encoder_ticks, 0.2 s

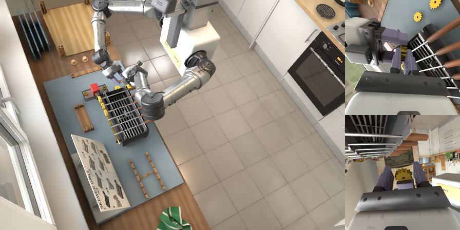R joints 72 41 -95 110 -56 50 -73, 387 -41 1059, -41 71 -57, -87 -50 0, 49. L joints 101 22 -121 132 42 -45 -18, 375 -19 1083, 28 -50 -82, -41 71 -57, 11. Torso joints 466. Base. Camera 757 857 2454, -34 -35 -87, -87 46 16
2866,2512,973,3298,1413,2622,1215,49,3198,2297,671,3549,2523,1533,1847,11,466,0,0,2048

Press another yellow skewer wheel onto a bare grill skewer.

2866,2513,973,3298,1413,2622,1215,52,3198,2297,671,3548,2524,1533,1847,0,466,0,0,2048
